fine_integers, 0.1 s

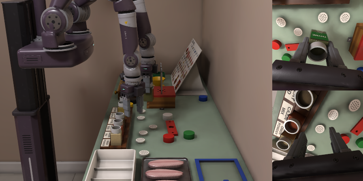R 343 -193 131, -1 1 -100, 75 67 0, 56. L 405 6 165, 0 0 -100, 21 98 1, 43. Base. Camera 415 -1521 649, -4 95 -31, 100 3 -3
34348,-19309,13061,-12784,-28534,-97,5603,40456,603,16546,3269,31206,76,4302,0,0,0

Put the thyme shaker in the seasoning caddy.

36139,-25486,10458,-16315,-26778,24,5603,34774,-2682,16557,1931,31398,18,3317,10,10,0
